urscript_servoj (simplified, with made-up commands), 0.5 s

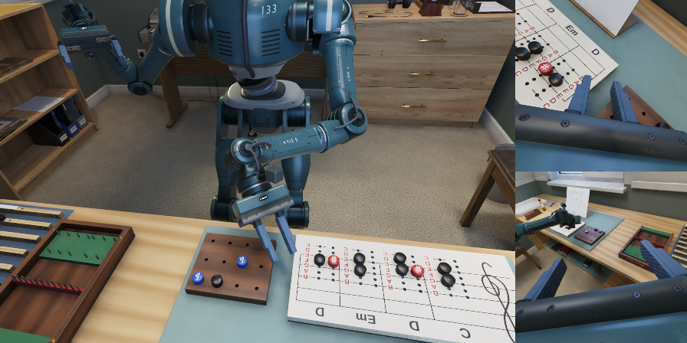R joints -19 41 74 134 -65 85 -27, 294 -360 1099, 75 59 -31, 64 -76 10, 110. L joints 52 11 -58 76 -6 -92 -100, 636 142 849, 66 46 -59, 57 -82 0, 30. Torso joints 343. Base. Camera 1001 184 1349, -76 -16 -63, -16 99 -6
right: servoj([-0.3303, 0.7205, 1.2885, 2.3474, -1.1398, 1.4893, -0.4652])
right: rq_move(0)
left: servoj([0.9093, 0.1847, -1.0186, 1.3245, -0.0994, -1.6083, -1.7390])
left: rq_move(186)
set_torso([0.343])
set_base([0.000, 0.000, 0.0000])

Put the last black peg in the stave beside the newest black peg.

left: servoj([0.9599, 0.1159, -1.0805, 1.2343, -0.0073, -1.3100, -1.9211])
